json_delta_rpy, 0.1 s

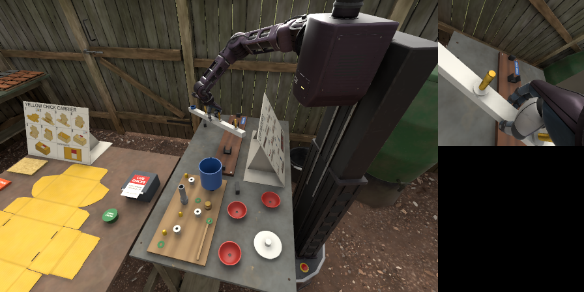R 404 -372 144, 10 21 -97, -78 -59 -21, 23, tips 13 22 104, 20 57 105, 4 57 105, -9 35 47, -18 35 43. Base. Camera 383 585 758, 0 -76 -65, -100 3 -3

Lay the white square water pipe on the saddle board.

{"arm": {"position": {"x": -8.1, "y": 2.1, "z": -2.2}, "rotation": {"roll": -1.3, "pitch": -0.2, "yaw": -5.5}, "grip": 0.10, "thumb": {"thumb_x": -1.2, "thumb_y": 1.0, "thumb_z": 0.5}, "index": {"index_x": -1.0, "index_y": -0.5, "index_z": -0.6}, "middle": {"middle_x": 0.3, "middle_y": 0.5, "middle_z": 1.1}}}
